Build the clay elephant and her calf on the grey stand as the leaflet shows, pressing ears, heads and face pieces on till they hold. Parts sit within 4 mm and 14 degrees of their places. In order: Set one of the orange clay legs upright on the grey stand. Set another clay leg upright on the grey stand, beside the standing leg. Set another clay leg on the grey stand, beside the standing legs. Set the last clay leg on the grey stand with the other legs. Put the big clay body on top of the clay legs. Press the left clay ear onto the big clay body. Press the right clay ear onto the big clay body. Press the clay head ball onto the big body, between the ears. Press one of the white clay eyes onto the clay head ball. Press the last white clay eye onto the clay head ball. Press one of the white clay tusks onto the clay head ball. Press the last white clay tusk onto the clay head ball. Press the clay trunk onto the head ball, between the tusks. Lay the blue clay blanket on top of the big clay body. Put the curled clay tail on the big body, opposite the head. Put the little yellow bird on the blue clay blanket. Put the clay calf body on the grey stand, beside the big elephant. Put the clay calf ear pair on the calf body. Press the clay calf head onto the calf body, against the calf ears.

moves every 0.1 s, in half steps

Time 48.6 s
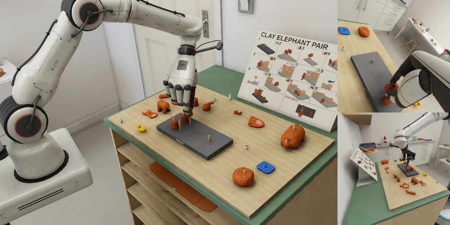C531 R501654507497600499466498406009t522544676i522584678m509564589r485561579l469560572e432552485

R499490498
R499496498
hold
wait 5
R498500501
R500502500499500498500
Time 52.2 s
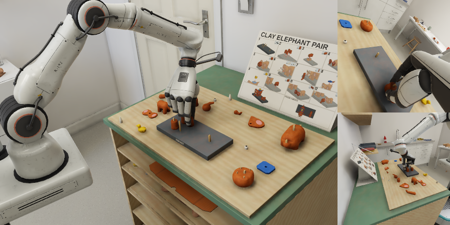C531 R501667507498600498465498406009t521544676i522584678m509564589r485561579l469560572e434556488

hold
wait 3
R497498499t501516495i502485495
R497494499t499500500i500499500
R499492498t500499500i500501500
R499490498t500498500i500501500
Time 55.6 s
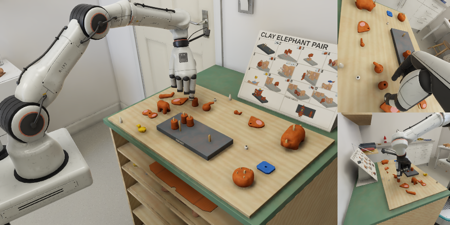C531 R506663554500598520500520402025t521534677i521599678m509562605r486557594l469555585e431565502

R522538495
R514536498
R506526498
R501518497
R498510496
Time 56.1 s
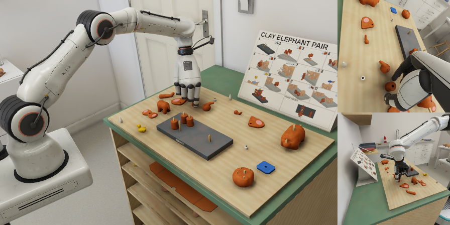C531 R509672553500598520500520402025t521534677i521599678m509562605r486557594l469555585e434570503

hold
R499496498
hold
hold
Rt500505500i500494500
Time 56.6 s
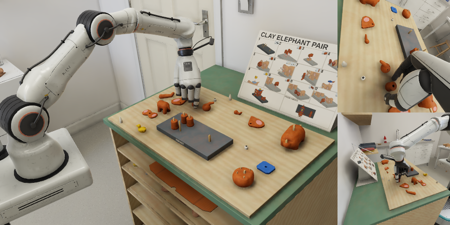C531 R509672553500598521500521402025t521534677i521599678m509562605r486557594l469555585e434570503

hold
Rt500505500i500493500
Rt500504500i500493500
Rt500504500i500493500
Rt500504500i501493500
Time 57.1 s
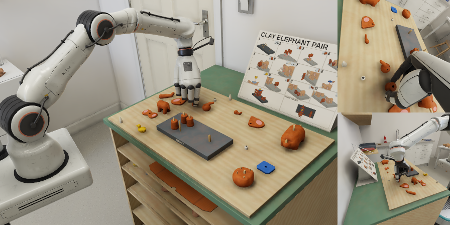C531 R509672553500598521500521402012t521542677i522589679m509562606r486557594l469555585e434570503

Rt500504500i501493500
Rt500504499i501493498
Rt501516495i502483494m500500496r500500497l501501497
R499500498t503528491i505473489m500499495r500500496l501501496
Rt503531489i505471488r500500496
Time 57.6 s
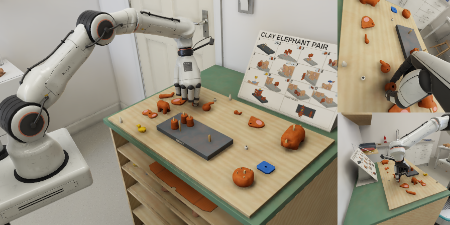C531 R509672553500598521500521402009t522544676i523585678m509562602r486558591l470556582e434570503

Rt503531490i505470488m500500495r500500496l501501496
Rm500500495r500500496
Rr500500496l501501497
Rm500500496r500501496l500501497
Rm500500496r500501496l500501497
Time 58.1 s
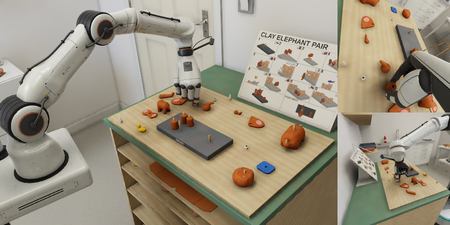C531 R509672553500598521500521402008t522544676i522585678m509562596r486558585l470558577e434570503

hold
Rm500500496r499501496l500501497
hold
Rm500501497r499501497l500501497
Rm500502498r500502498
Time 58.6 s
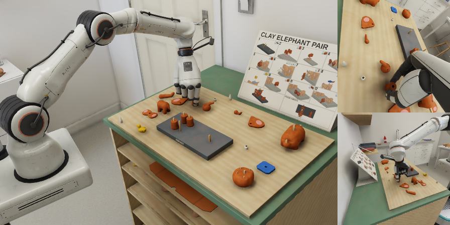C531 R509672553500598521500521402009t522544676i522585678m509563591r486559580l469559573e434570503

R499490498
R498476496
R497458486500504500500
R490448470500508500500
R483442447500512500500
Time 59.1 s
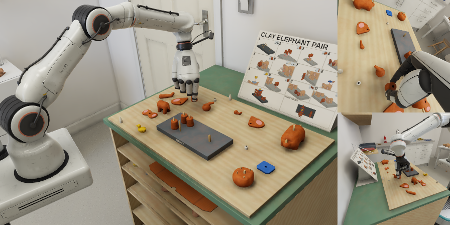C531 R508663549501598521496521402009t522544676i522585678m510564590r486560579l469559572e433565500

R473442423498516501500
R469446407496516502500
R465452398496516502500
R463458392496516502500
R461464388496518502500
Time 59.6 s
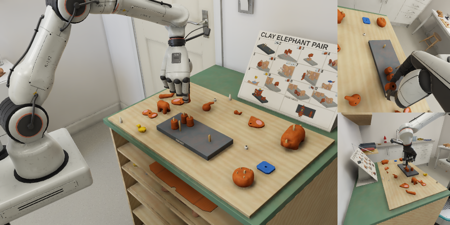C531 R499650523505598520481520404009t522545676i522585678m510564590r486560579l469559572e423545485

R464472389494518502500
R465484398494516502500
R470498415494514502500
R476512434494514502500
R485522457496512502500
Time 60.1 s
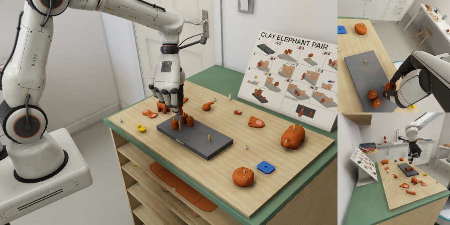C531 R492649500507598517468518407009t522545676i522585678m510564590r486560579l469559572e415536472

R494528481
R500522494
hold
hold
R497498499
hold
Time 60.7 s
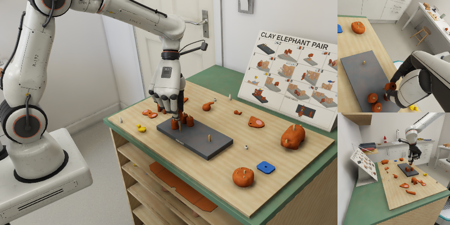C531 R491653499507598516467517407009t522545676i522585678m510564590r486560579l469559572e416537472

R497500499496500502500
R497504499494502500500
R497508499494502500500
R497510499
R497510499
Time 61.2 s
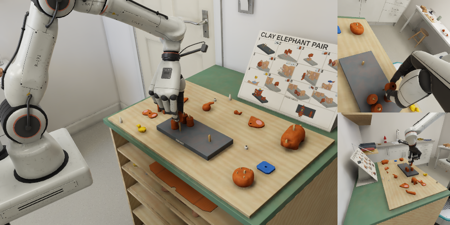C531 R491655499507599512466513407009t522545676i522585678m510564590r486560579l469559572e418538474

R497510499
R497510499
R497510499
R499508498
R498508496
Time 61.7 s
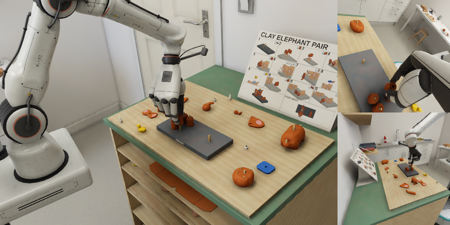C531 R491658499507599512466513407009t522545676i522585678m510564590r486560579l469559572e419539475

R498508496
R499510498
R499510498
R497510499
R497508497
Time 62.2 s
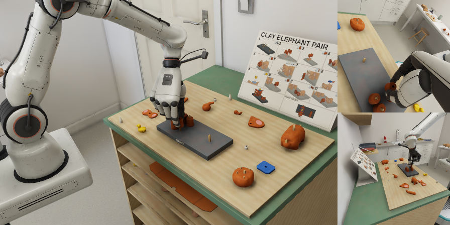C531 R491661499507599512466513407009t522545676i522585678m510564590r486560579l469559572e420540475

R498508496
R499510498
R497510499
R497510499
R498508496
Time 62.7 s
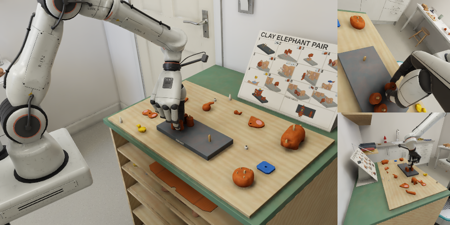C531 R491664499507599512466513407009t522545676i522585678m510564590r486560579l469559572e421540476

R498510496
R497510499
R497510499
R498510496
R498506496
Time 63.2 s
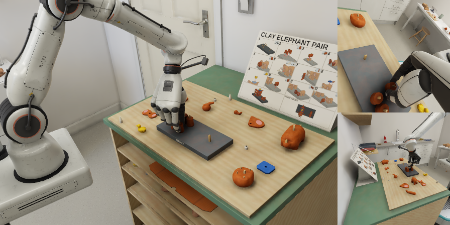C531 R491667499507599512466514407009t522544676i522585678m510564590r486560579l469559572e422541477

R499498498
hold
hold
hold
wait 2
R497496499t501522493i504476491
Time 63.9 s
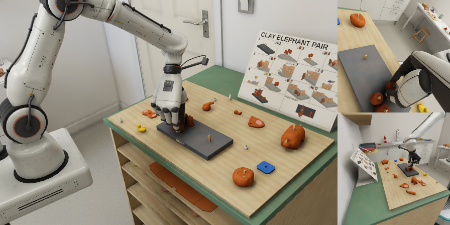C531 R491667499507599512466513407009t522545676i522585678m510564590r486560579l469559572e422541477

R497494499t500508498i501492498
R499492498t500499500i500501500
R499490498t500499500i500501500
R498484496t500498500i500502500
R497480499t500498500
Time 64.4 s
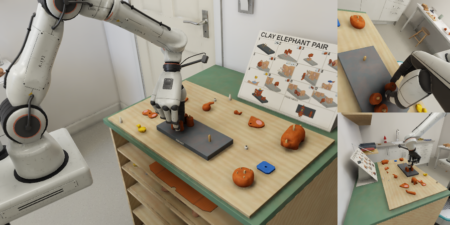C531 R491664499507599512466513407013t522541677i522588679m510564590r486560579l469559572e421540476

R497476499t500495500i499507500m500499502r500499502l500499502
R499472498t500489500i499512500m499501505r500496504
R499468498t500485500i499516499m499500507r500498509l501497507
R504466498500498500500t500483500i500517499m500496508r500499506l501498504
R517464495499486498500t500484500i500516500m500498509r500500504l501498508
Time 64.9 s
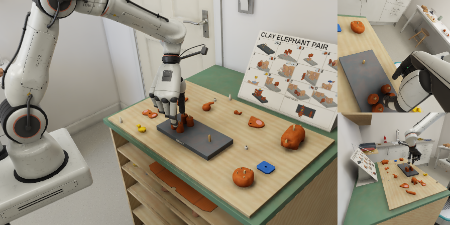C531 R492656499507599512468514406039t521524677i521607678m509562598r486558587l469557578e418538474

R538462487497474497500t500491500i500511500m500499507r500500503
R565466478496466495500m500501505l501499506
R588472473497464493500m500500503r500500503
R608478467497462493500r500500503
R615482464497462493500r500500503
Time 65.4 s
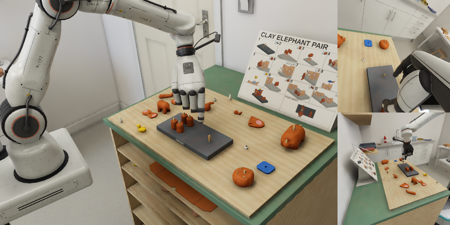C531 R514648492506599512501512401050t521517677i521615678m509562605r486557592l470555584e421539472

R621484462496462491500r500500503
R621488462496464491500
R619492465498464490500
R621494464498464490500
R621496462497464488500
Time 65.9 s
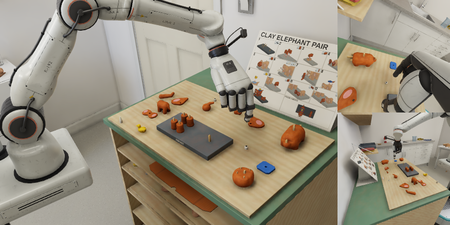C531 R547646483507599511535508407050t521517677i521615678m509562605r486557594l470555585e433547470

R621500462497462488500
R621504464497462488500
R618508465497462488500
R602514469500464489500
R586518472500466489500
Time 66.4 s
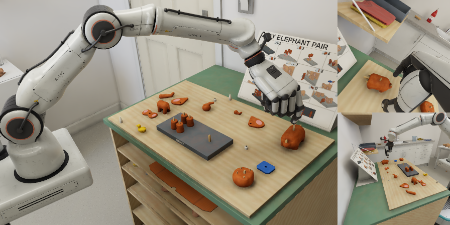C531 R578649474508599512566504425050t521517677i521615678m509562605r486557594l470555585e448559465

R561522480500470489500
R537522489500476489500
R517512495499486492500
hold
hold
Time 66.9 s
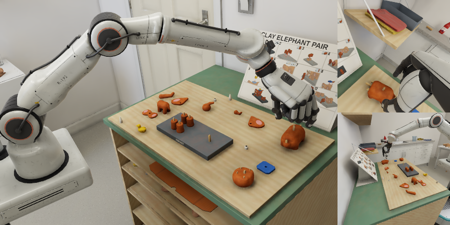C531 R585653472510599512577500436050t521517677i521615678m509562605r486557594l470555585e452564462

hold
R498500501
hold
R497500503
hold
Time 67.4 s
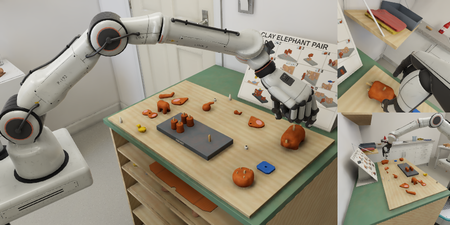C531 R585653473511599513576500435050t521517677i521615678m509562605r486557594l470555585e452564463

hold
hold
R502522504502500499500
R506546509
R509562511
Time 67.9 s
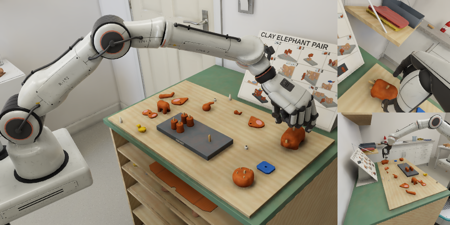C531 R586660474511599513576500435050t521517677i521615678m509562605r486557594l470555585e453566463

R509556511
R503544507
R500532504501500497500
R498520501
R497516499
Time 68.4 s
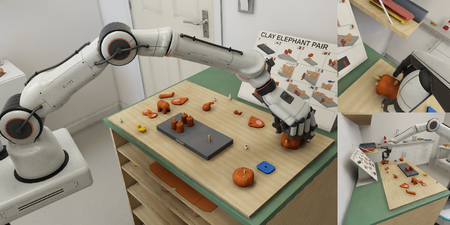C531 R588670475511598514576500436050t521517677i521615678m509562605r486557594l470555585e456572464

hold
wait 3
R498498501
hold
hold
R497496499
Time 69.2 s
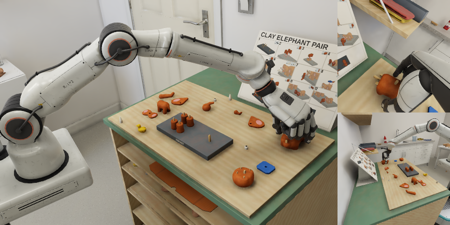C531 R588671475512598514576500435050t521517677i521615678m509562605r486557594l470555585e457572464

hold
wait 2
Rt500503500i500497500
Rt500505500i500495500
R498498501t500505500i500495500
Rt500505500i500495500
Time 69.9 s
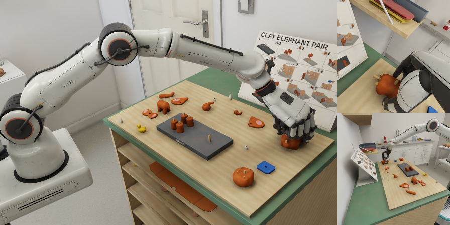C531 R588671475512598514576500435043t522522677i521611678m509562605r486557594l470555585e457572464

Rt500504500i500495500
Rt500504500i500495500
Rt500504500i500495500
Rt500504500i500495500
Rt500505500i500501500
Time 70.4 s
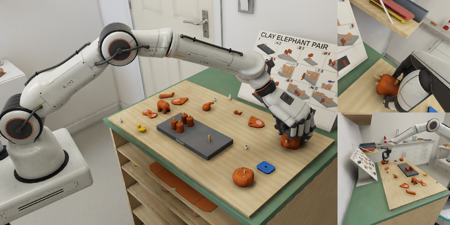C531 R588671475512598514576500435035t521528677i521606678m509562605r486557594l470555585e457572464

Rt500505500i500501500
Rt500506499i501493499r500500499
Rt501517497i502480497m500500496r500500496l500501497
R497496499498498501500t502528493i503470493l501500496
R497484499t503530492i504468492m500500495r500500496l501501496
R496468502500494500500t502532492i504468492m500500495r500500496l501501496
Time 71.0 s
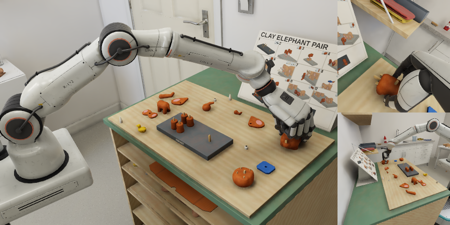C531 R587671475511599513577500436031t522530676i521604678m509562601r486557590l470556581e456572464

R493460503502478499500r500500496
R482462503500462500500m500500496r499500496l500501497
R470468506500454500500m500500496r499501496l500501497
R463468511503452501500
R460470512503454501500t503532492m500500496r500501496l500501497
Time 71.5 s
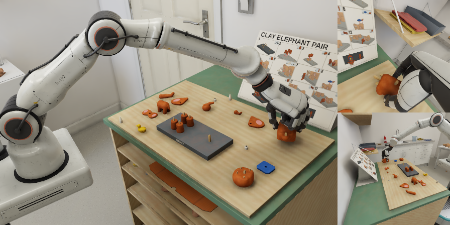C531 R582663477505599516594501465031t521530677i521603678m509562594r486558584l470558576e450561459

R458472513502456499500m500500496l500501497
R454474514502458499500
R453476512503460501500m500501497r500502498l500501498
R454478514503460503500
R451478518503458501500
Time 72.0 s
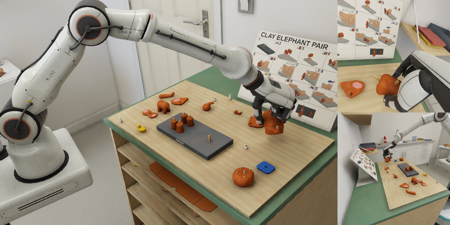C531 R570657481499599516600501503032t521530677i521603678m509563589r486560580l469559572e443552455

R448478517503458501500m500501500r499502499
R443476519503456501500
R435476522503448503500
R424476526502442504500
R417474529502436504500
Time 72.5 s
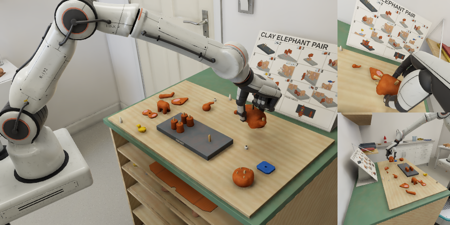C531 R553652487492599513588501547032t521530677i521603678m509564589r485561579l469560572e437547452

R410474534503432503500
R406476534504430505500
R404478535502428506500
R407480536502428506500
R405482536502428506500
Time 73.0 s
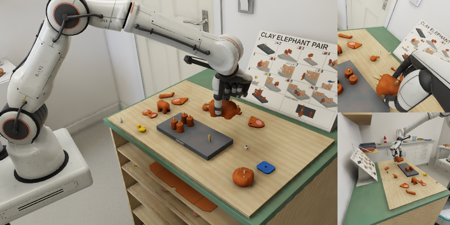C531 R528647495485599505541501591032t521530677i521603678m509564589r485561579l469560572e434544452

R406484534500428506500
R407486536500428506500
R410490534500428506500
R416494532500430506500
R427500527499434507500
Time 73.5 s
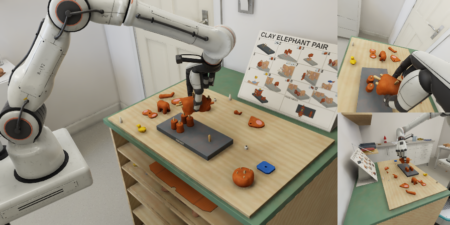C531 R504645503485599494475502597032t521530677i521603678m509564589r485561579l469560572e433544458

R438506523499438507500
R457510515499448507500
R473514509499458507500
R486518503500474504500
R493520503500488504500
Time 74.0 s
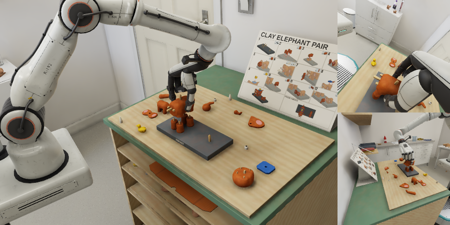C531 R494649507487598487436502577032t521530677i521603678m509564589r485561579l469560572e436547465

R496512500
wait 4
R499496498
hold
R499496498
hold
hold
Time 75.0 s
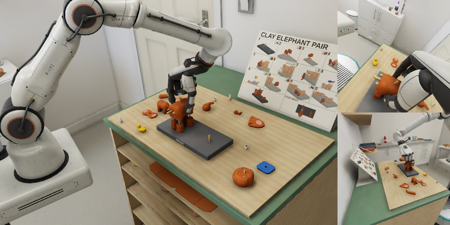C531 R494651507486598486435501576032t521530677i521603678m509564589r485561579l469560572e437549466

R497498499501500497500
R497502499502502495500
R497506497504504494500
R497508497
R497508499
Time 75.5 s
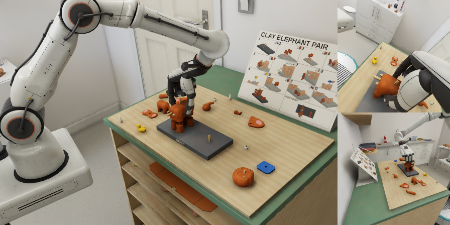C531 R494653507489599488437502577032t521530677i521603678m509564589r485561579l469560572e436547465

R498506501
R497506499t504532492
R497508499
R499508498
R499508498
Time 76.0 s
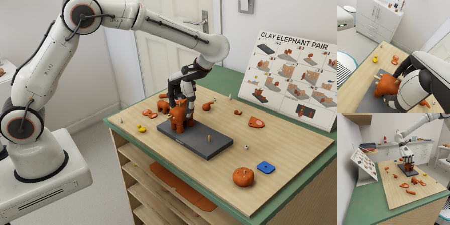C531 R494656507488599489436502577032t522530677i521603678m509564589r485561579l469560572e437548465

R499506498
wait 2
Rt502521496i502479496
R497498499t500505499i500495499
R497494499t500499500i500501500
R499490498t500499500i500501500
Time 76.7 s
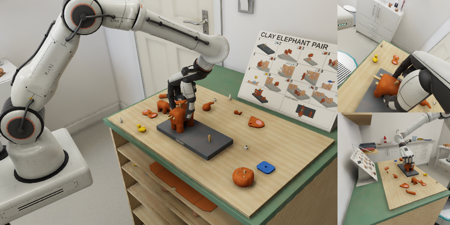C531 R494657507489599489436502577035t521528677i521605678m509564589r485561579l469560572e437548465

R499484498t500499500i500502500
R499480498t500498500i500502500
R497476499t500493500i500506500m500499504r500499502l500499502
R498472501i500505500m500498509r500500505l501496504
R498468501m500497511r500498505l501498506
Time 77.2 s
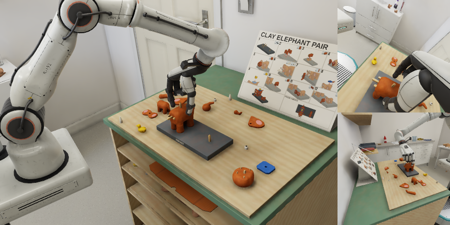C531 R494651507489599489436502577043t521522677i521611678m509562595r486560583l469557575e435547465

R497464499t500499500m500499510r500497509l502497505
R499454498m500500507l501499507
R499446498r500501505
R497446499m500501502r500500503l500501504
R497454499r500500503l501500502
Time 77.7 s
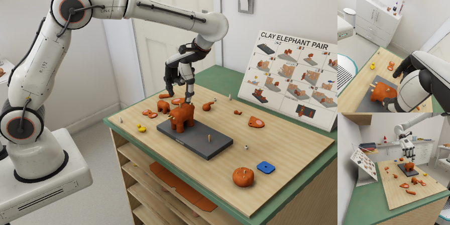C531 R494638507489599489436502577043t521522677i521611678m509562605r486558592l469556583e432544464

R498474501m500500501r500499502l501500502
Rr500499502
hold
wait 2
Rt500496501i500505501
R499498498t500485502i500518502
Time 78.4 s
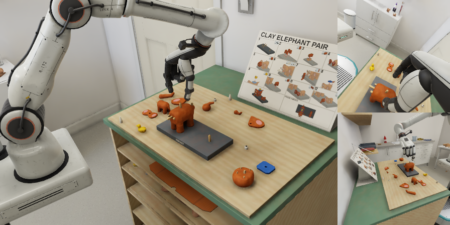C531 R494636507489599489436502577045t521521677i521612678m509561605r486557594l470555585e431543464

Rt500474501i500527500
Rt501471498i501526498
Rt500477497i501519497
Ri500511497
hold
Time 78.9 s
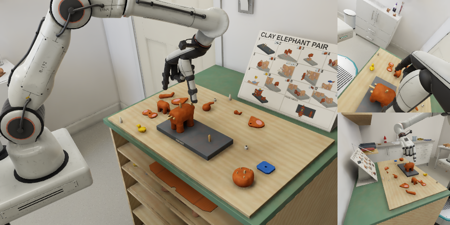C531 R494636507489599489436502577097t521486676i522647677m509561605r486557594l470555585e431543464

hold
hold
hold
R499494503490512502500t500508501i500490502
R500490506477524507500t500514501i500484502
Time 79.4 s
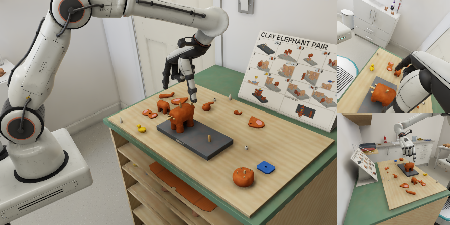C531 R494635507486598484441505581092t521489676i521643677m509561605r486557594l470555585e431543464

R500488515467532509500t500516501i500482502
R500492522461540511500t500513500i500486500
R501496530457546511500t500513500i500488500
R503502533454550510500t500515500i500488500
R502508536455554505500t500514500i500487499
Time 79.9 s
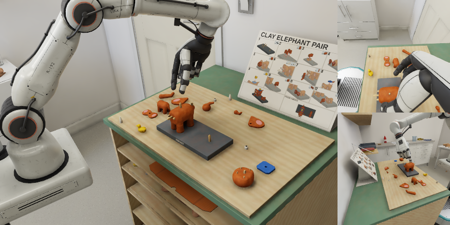C531 R493634513463583458476536590057t521512676i521620678m509561605r486557594l470555585e436549471

R502510536456556503500t500511498i500488493
R500512537458556502500t500509494i500492494
R502516536457556500500t500506494i500495492
R502516536458556498500t500502498
R501516534460558497500t500497504i500499497
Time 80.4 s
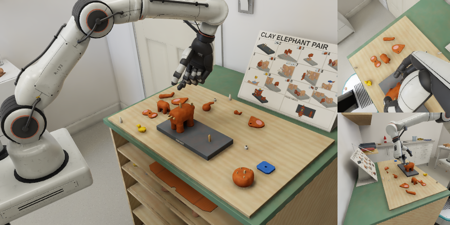C531 R493637523437563454520570568040t521523672i521607668m509561605r486557594l470555585e440556479

R499518535461558494500
R500518532460558492500t500501499
R498518533461558490500t500505493
R498516531462560487500t500506497i500497499m500500499r500500499l500500499
R496518532464558485500t500499500i500501500m500501500r500501500l500500499
